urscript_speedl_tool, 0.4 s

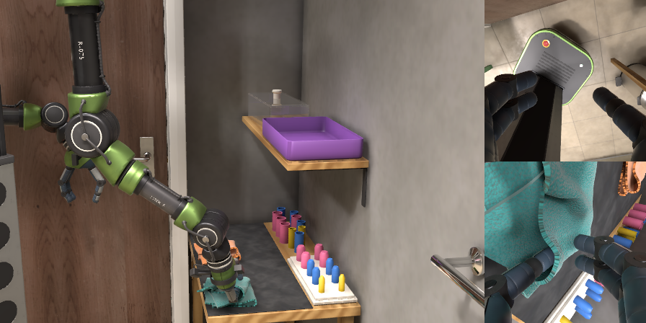R -15 691 1478, 23 62 75, -7 -76 65, 17, tips 0 -17 145, 12 17 146, -12 17 146. L -446 525 1688, 0 100 0, 98 0 -18, 56, tips 0 37 145, 12 -36 147, -12 -36 146. Base. Camera 1480, 0 24 97, 100 0 0

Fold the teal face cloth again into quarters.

speedl(in_tool([-0.001, -0.009, -0.002, 0.00, 0.00, 0.00]), a=5) # right
rq_move(244) # right
set_thumb([0.000, 0.009, 0.002]) # right
set_index([0.000, -0.012, 0.000]) # right
set_middle([0.000, -0.015, 0.002]) # right
speedl(in_tool([0.000, 0.000, 0.000, 0.00, 0.00, 0.00]), a=5) # left
rq_move(143) # left
set_thumb([0.000, 0.000, 0.000]) # left
set_index([0.000, 0.000, 0.000]) # left
set_middle([0.000, 0.000, 0.000]) # left
set_base([0.000, 0.000, 0.000])
